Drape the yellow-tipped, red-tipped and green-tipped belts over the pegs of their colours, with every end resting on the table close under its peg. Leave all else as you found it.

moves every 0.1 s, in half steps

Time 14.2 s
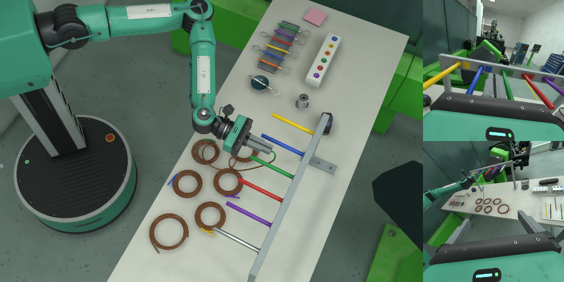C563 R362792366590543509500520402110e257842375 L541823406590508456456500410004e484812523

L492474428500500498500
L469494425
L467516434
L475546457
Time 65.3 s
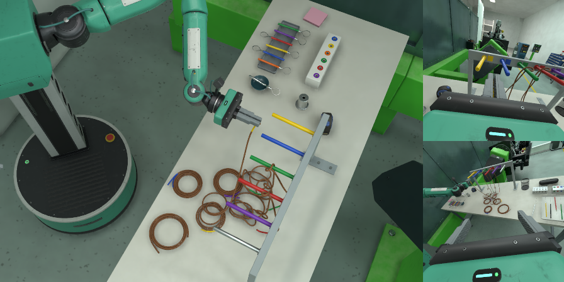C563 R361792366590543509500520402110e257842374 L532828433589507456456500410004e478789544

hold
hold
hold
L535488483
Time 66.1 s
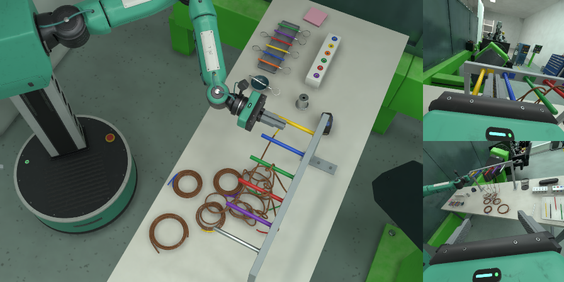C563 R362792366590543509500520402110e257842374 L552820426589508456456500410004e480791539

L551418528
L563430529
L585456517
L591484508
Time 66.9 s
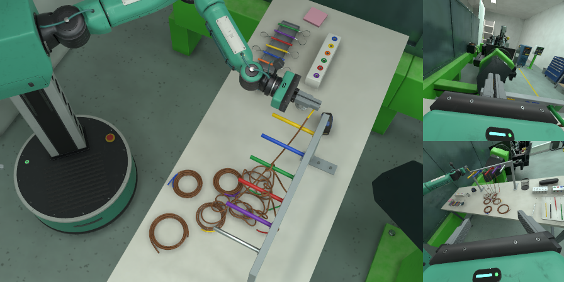C563 R361792366590543509500520402110e257842374 L573809436589507456456500410004e479790540

L424502542e476488550
L431526528
L454558514
L480586503
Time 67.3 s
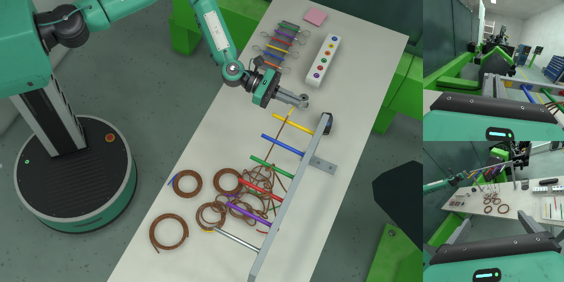C563 R361792366590543509500520402110e257842375 L561815442589507456456500410004e475788549

L498604499
L500610498
L500610498
L519598493
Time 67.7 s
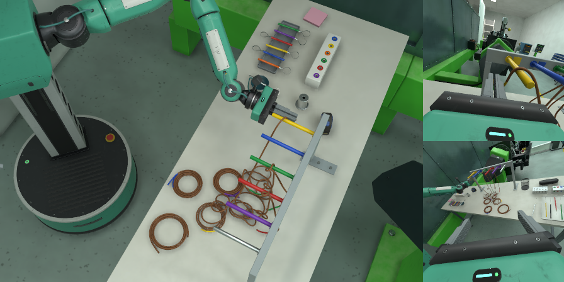C563 R361792366590543509500520402110e257842374 L562838441589507456455500410004e479790542

L538592486500498500500
L544594487
L542598493500498502500
L536588520505496513500
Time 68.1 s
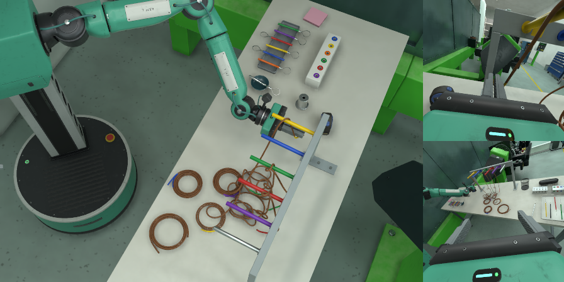C563 R361792366590543509500520402110e257842375 L572862439590508456456500410004e484798528

L530576546510490524500
L527568559512488530500
L526570560512488532500
L525570564512488532500
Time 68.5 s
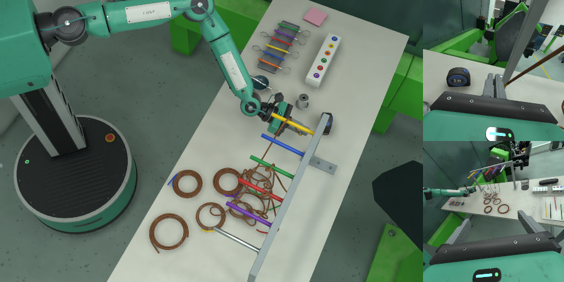C563 R361792366590543509500520402110e257842375 L578877451589531466464499407004e484800526

L524566568512490530500
L519554576510494524500
L515542581509496520500
L510534588506498517500
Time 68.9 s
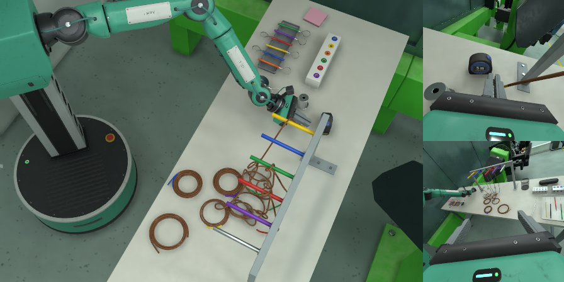C563 R361792366590543509500520402110e257842375 L583889467583548472468500405004e484800527

L504530580503500514500
L483520521502504510500
L459510451503508505500
L447506412502508501500
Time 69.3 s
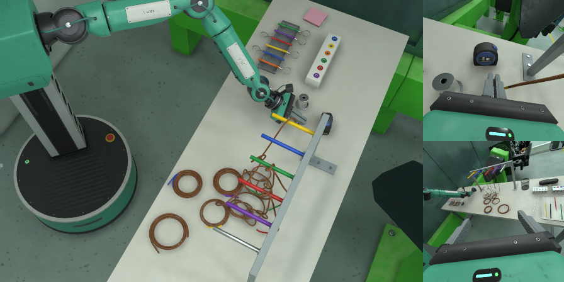C563 R361792366590543509500520402110e257842375 L578894467579554471465500406004e483799529

L445504407500508502500
L446504411500510502500
L447506412500510500500e509512469
L450510418e508514459
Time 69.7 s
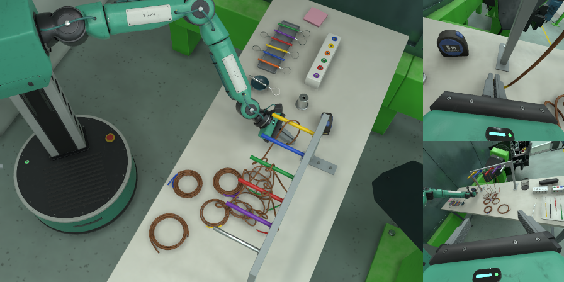C563 R361792366590543509500520402110e257842375 L568895450577555466460501409004e485801524

L454512423
L458518432
L465516443
L477510467
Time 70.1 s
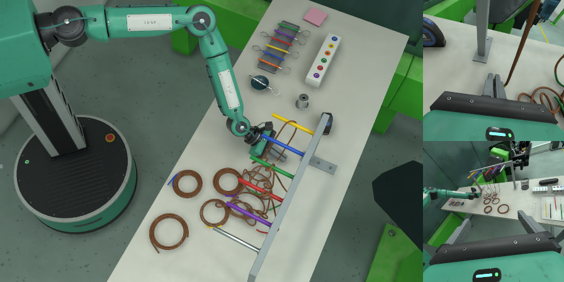C563 R361792366590543509500520402110e257842375 L559899434577554466459501409004e486805515

L489502490
hold
hold
hold
L498496500
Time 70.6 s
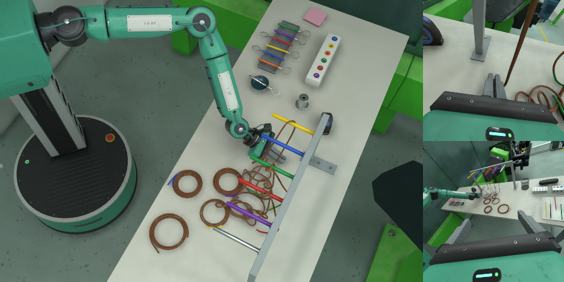C563 R361792366590543509500520402110e257842375 L559899434577554466459501409004e486805514

L498496500500500500526
hold
hold
hold
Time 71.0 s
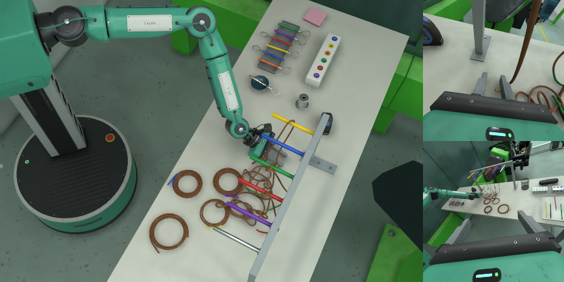C563 R361792366590543509500520402110e257842375 L559899434577555466459501409030e486805514

L489484505
L474462511
L459444519
L447436526
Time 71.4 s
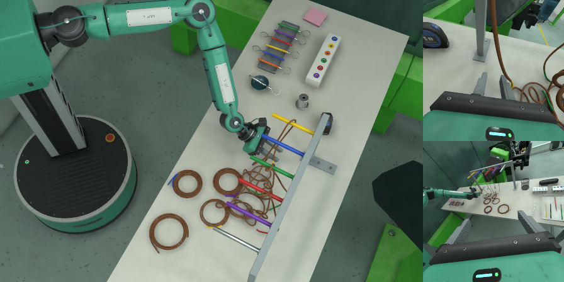C563 R361792366590543509500520402110e257842375 L554893436577555466459501409030e485802521

L436438525
L426440517
L417456499500498500500
L413474473500496502500
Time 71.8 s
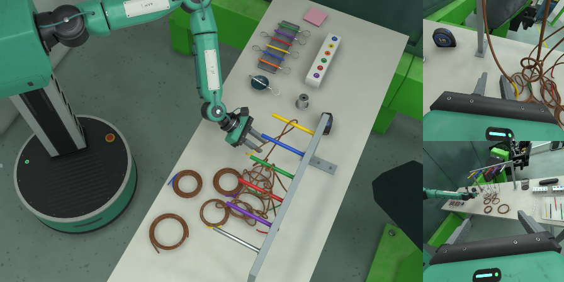C563 R361792366590543509500520402110e257842375 L539881439577555466459501409030e483796532

L409490451500494502500
L408498441500492502500
L408502437500492500500
L412502438500492500500
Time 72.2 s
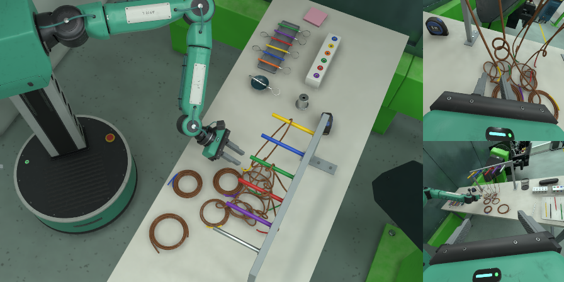C563 R361792366590543509500520402110e257842375 L517881426578556471465501406030e485800523

L416502437500492502500e512528418
L421504433499492502500
L428508430500492500500
L432514427500492502500
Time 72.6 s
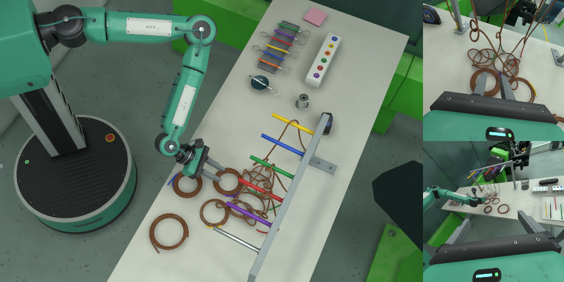C563 R361792366590543509500520402110e257842375 L501882411579556476470500405030e487806505

L437516421500492502500
L442518420500494500500
L446520417500494500500e478534390
L448520418500492502500e473530393
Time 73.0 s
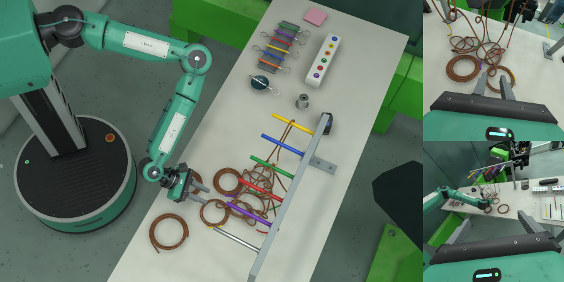C563 R361792366590543509500520402110e257842375 L490887393580557480475500403030e484814483

L450520418500492502500e468530399
L451522420500494502500
L461514438500496500500
L480506470
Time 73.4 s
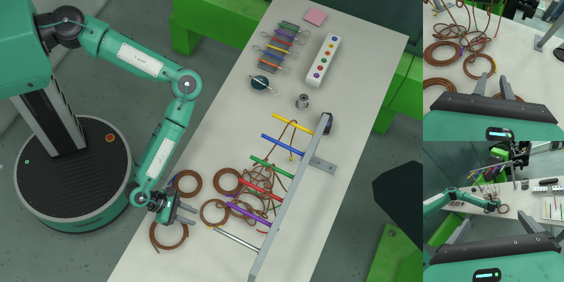C563 R361792366590543509500521402110e257842374 L481891378580557484480501402030e477820464

hold
L499496504498500500500
hold
L498498500
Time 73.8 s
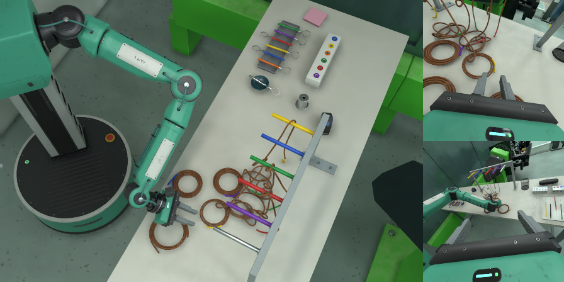C563 R361792366590543509500520402110e257842374 L481891378580557483480500402030e476821463

hold
hold
L500498500
hold
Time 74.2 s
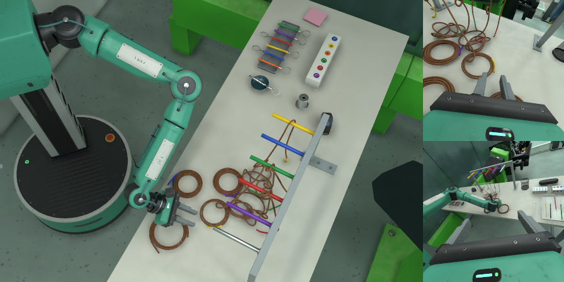C563 R361792366590543509500520402110e257842374 L481891378580557483480500402030e476821463

L500498500
hold
hold
hold
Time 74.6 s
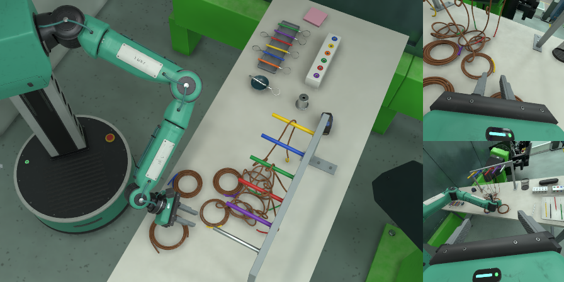C563 R361792366590543509500520402110e257842374 L481891378580557483480500402030e476821463

hold
hold
L522506498500500500495
L548514494
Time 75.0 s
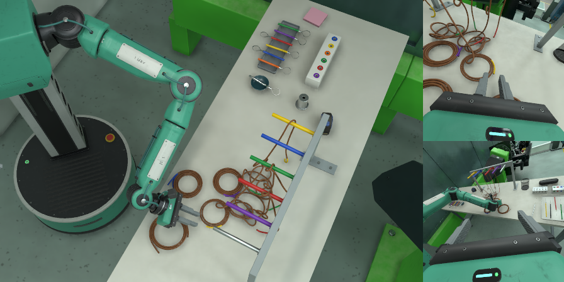C563 R361792366590543509500520402110e257842374 L485892377580557484480500402025e476821463

L556516492
L549516491
L534518495
L520520499
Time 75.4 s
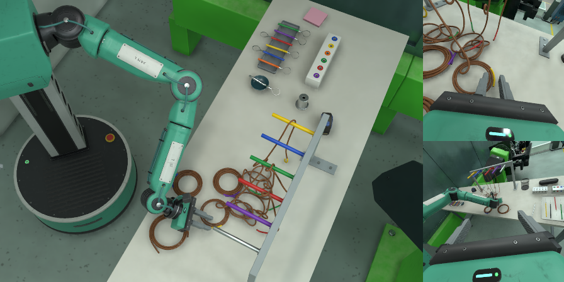C563 R361792366590543509500520402110e257842374 L494896376580558484480500402025e476822464

L510522499
L506520500
L502512500
hold
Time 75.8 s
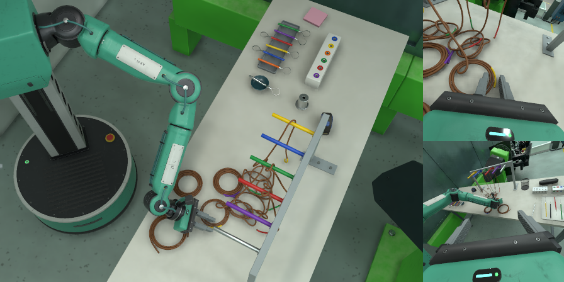C563 R361792366590543509500520402110e257842374 L495900375580557484480500402025e475824463

hold
hold
L498502500500500500475
hold
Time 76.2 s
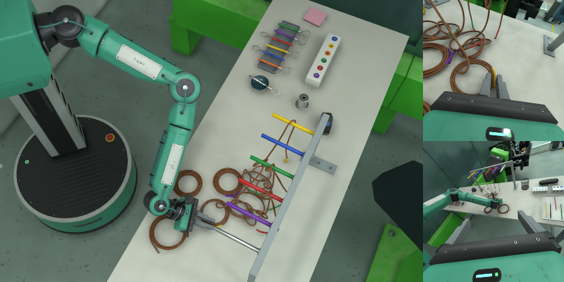C563 R361792366590543509500520402110e257842374 L495900376581557485481501402011e475824463

hold
L500502498
hold
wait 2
L500470498
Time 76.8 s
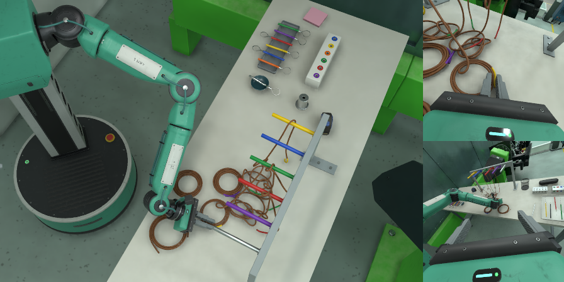C563 R361792366590543509500520402110e257842374 L495900376581557484480501402011e475824463

L502436501
L507406513500504500500e526448530
L510396522500508500500
L513394528500510498500
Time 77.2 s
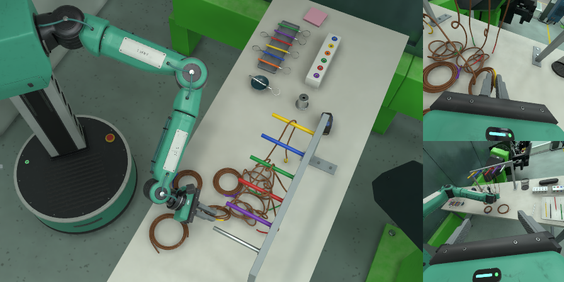C563 R361792366590543509500520402110e257842374 L497883377580557481477500403011e480815470

L518400529500510498500
L523410535500510498500
L528422544500510498500
L535434557500508498500
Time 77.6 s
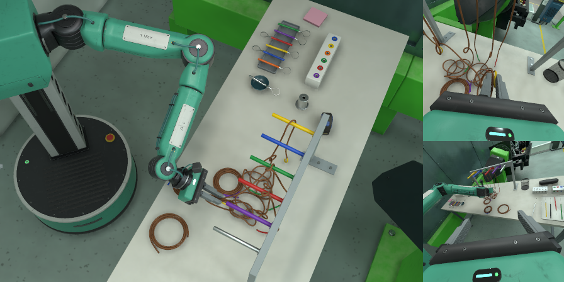C563 R361792366590543509500520402110e257842374 L503863386579557475469500405011e485806484

L540442568500508500500
L546452577500508500500
L553462586500506498500
L556468589500506498500
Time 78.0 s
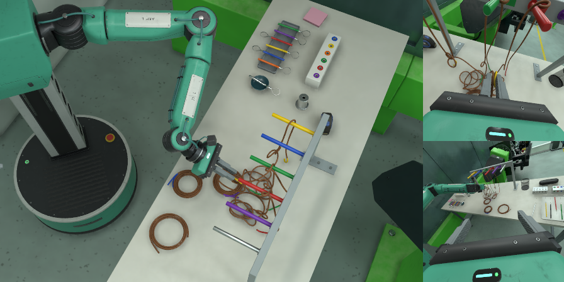C563 R361792366590543509500520402110e257842374 L513855401577557472465500406011e487801506

L555472587500506498500
L553474586500506498500
L552478582500508498500
L549492570500508500500
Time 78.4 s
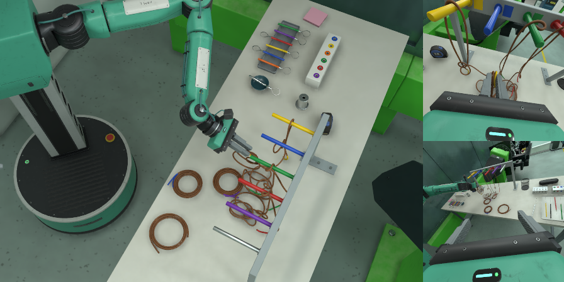C563 R361792366590543509500520402110e257842374 L526850421576556467460500408011e484796527

L547512554500506500500
L541536533
L536554513
L531570498
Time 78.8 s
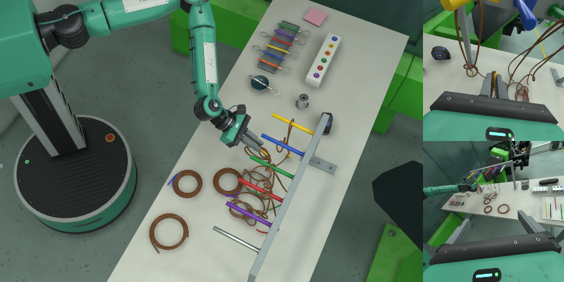C563 R361792366590543509500520402110e257842374 L535859426576556466459500409011e482795533

L530578496
L530578503
L530574513
L531570523
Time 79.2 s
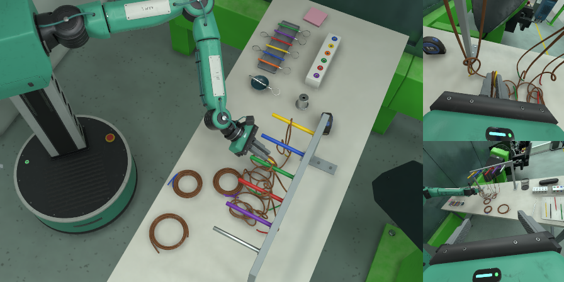C563 R361792366590543509500520402110e257842374 L543876427576556466459500409011e484798526

L531566531
L529560532
L523554527
L519550524e506512476
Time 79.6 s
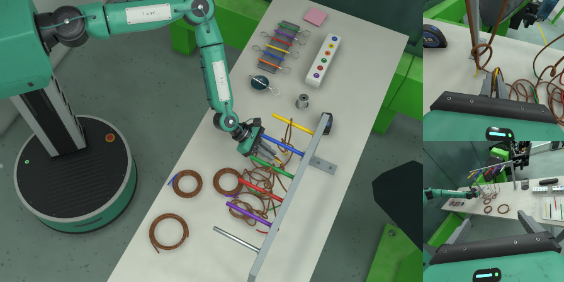C563 R361792366590543509500520402110e257842374 L548888433576556466459500409011e485801523

L515548519e505510472
L514544515
L510542514
L504524509
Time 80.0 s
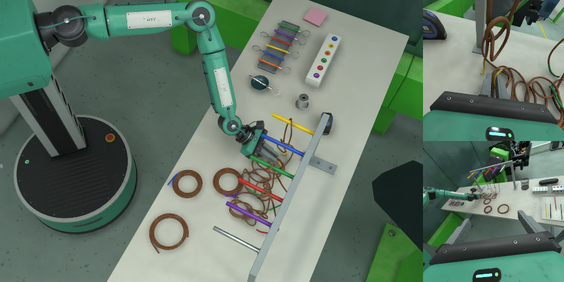C563 R361792366590543509500520402110e257842375 L552900437576556466459500409011e486803518

hold
hold
hold
hold
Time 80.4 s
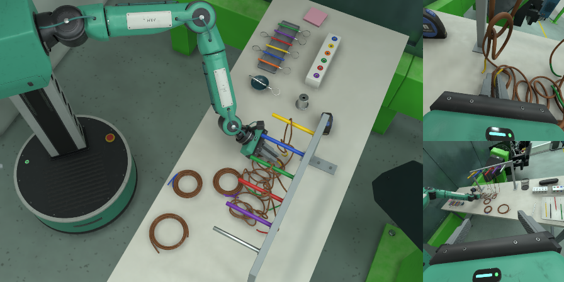C563 R361792366590543509500520402110e257842375 L552900437576556466459500409011e486803518

hold
hold
L498496500500500500515
hold
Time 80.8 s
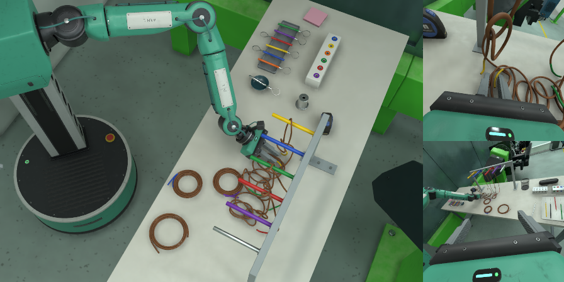C563 R361792366590543509500520402110e257842375 L552900436576556466459500409026e486803518

hold
hold
L489486505
L476464512
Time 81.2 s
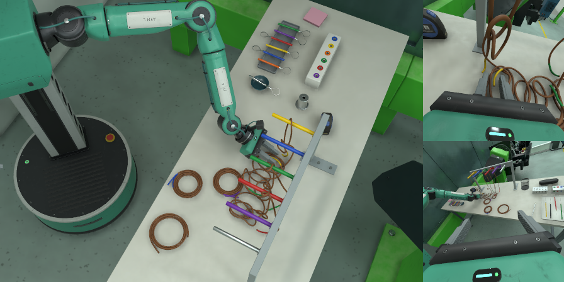C563 R361792366590543509500520402110e257842375 L551898437576556466459500409026e486803519

L461444518
L451438525
L441436527
L431434530
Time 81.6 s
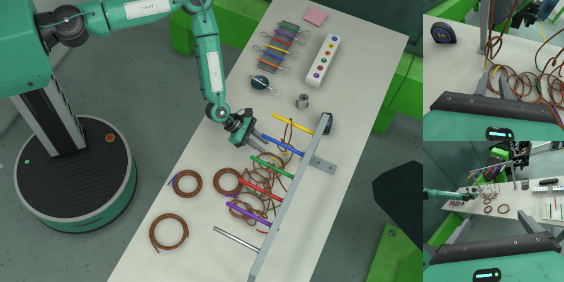C563 R361792366590543509500520402110e257842375 L540885442576556466459500409026e483796530

L440446526
L469472514
hold
L500500500
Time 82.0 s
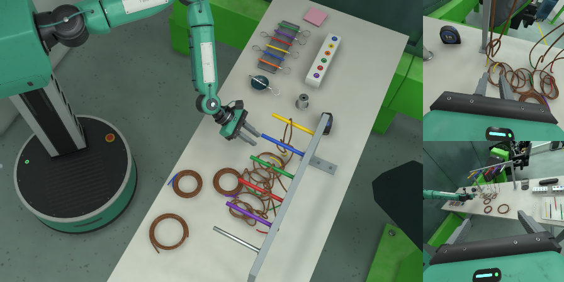C563 R361792366590543509500520402110e257842375 L534880445576556466459500409026e481793537

hold
hold
hold
L515512492503502503488
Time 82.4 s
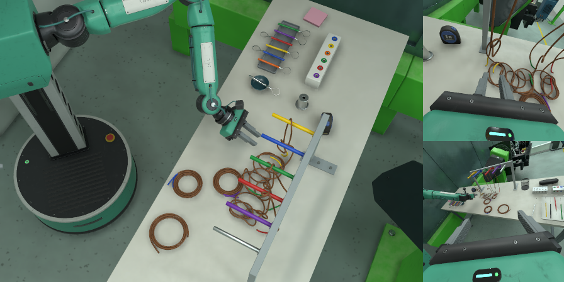C563 R361792366590543509500520402110e257842375 L534880445575556466459500409026e481793537

L534530481504504509500
L543538475505504511500
L542536477505504511500
L536530480505504511500
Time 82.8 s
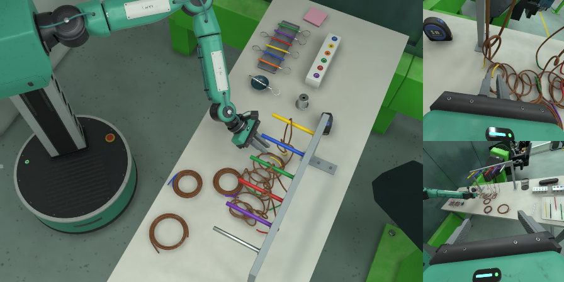C563 R361792366590543509500520402110e257842375 L544889439569564466456500410014e483796530

L529526484504504509500
L522526488503504505500
L513528493
L507526496500500500500
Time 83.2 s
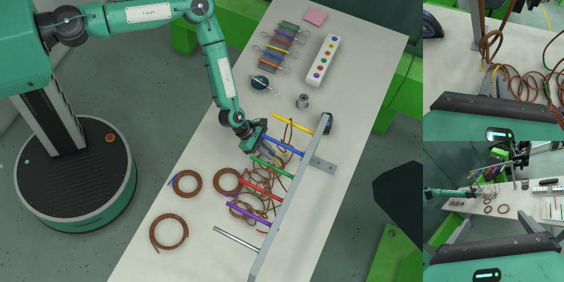C563 R361792366590543509500520402110e257842375 L548896437566567466454501411014e485800524

L504520499
L500510500
hold
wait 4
L496494501
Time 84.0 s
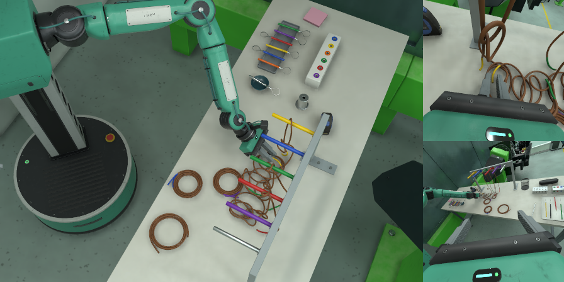C563 R361792366590543509500520402110e257842375 L549898436566567466455500411014e485801522

hold
hold
hold
L499498502500500500486
